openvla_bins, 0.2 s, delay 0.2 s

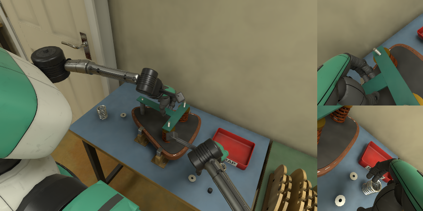R 151 193 672, -2 73 68, 56 -55 61, 60, tips 15 9 124, 24 84 125, 7 84 125, -10 40 66, -21 39 59. L 30 18 779, -3 72 69, -53 57 -62, 24, tips 15 -28 124, 24 -68 125, 7 -68 125, -10 -40 58, -21 -41 52. Base. Camera 1514, 2 -73 -69

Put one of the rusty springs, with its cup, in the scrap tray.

128 128 128 128 128 128 160 128 128 128 128 128 128 128 128 128 128 128 128 128 128 128 128 127 127 128 128 128 26 128 128 128 128 128 128 128 128 128 127 127 127 128 128 128 128 128 128
